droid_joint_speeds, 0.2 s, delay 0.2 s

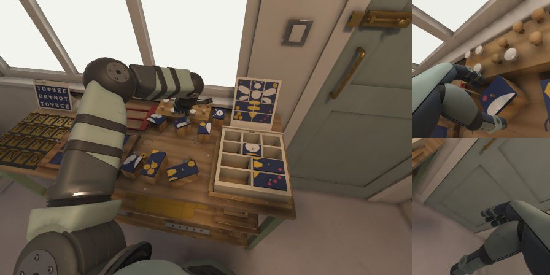R joints 153 -12 -61 124 -57 -9 -17, 429 -356 262, 0 0 -100, 100 0 0, 81, tips 13 -10 103, 18 89 104, 3 90 105, -11 90 102. L joints 120 28 34 78 62 3 10, 597 371 113, -1 0 -100, -58 -81 0, 62, tips 12 -2 104, 20 -76 105, 5 -76 106, -8 -34 55. Torso joints 700. Base. Head 26 49. Camera 125 35 630, 59 29 -75, 44 -90 0

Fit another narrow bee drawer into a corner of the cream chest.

[0.00, -0.01, 0.00, 0.00, 0.00, 0.00, 0.00, 0.00, 0.000, 0.000, 0.000, 0.000, 0.000, 0.000, 0.000, 0.000, 0.000, 0.000, 0.000, 0.000, 0.00, 0.01, -0.01, -0.01, -0.01, 0.00, -0.02, 0.23, 0.000, 0.000, 0.000, 0.000, 0.000, 0.000, 0.000, 0.000, 0.000, 0.000, 0.000, 0.000, 0.000, 0.000, 0.000, 0.00, 0.00, 0.00]
